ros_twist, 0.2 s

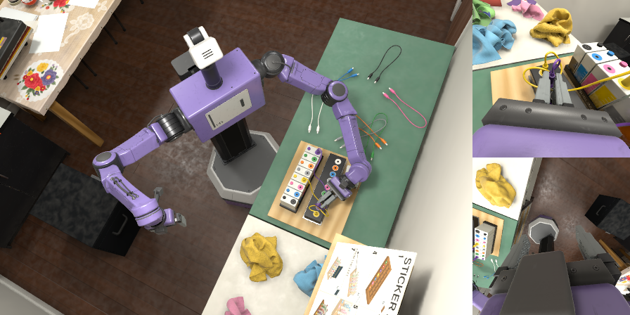R 440 -419 1209, 0 0 -100, -36 -93 0, 94. L 610 123 898, 7 -92 -39, -100 -6 -2, 12. Base. Camera 901 -167 2490, -39 6 -92, 51 84 -17

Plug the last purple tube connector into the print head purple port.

right_twist: {linear: {x: 0.000, y: 0.000, z: 0.000}, angular: {x: 0.00, y: 0.00, z: 0.00}}
right_gripper: {position: 0.094}
left_twist: {linear: {x: 0.000, y: 0.000, z: -0.013}, angular: {x: 0.03, y: 0.01, z: 0.00}}
left_gripper: {position: 0.000}
cmd_vel: {linear: {x: 0.000, y: 0.000}, angular: {z: 0.00}}
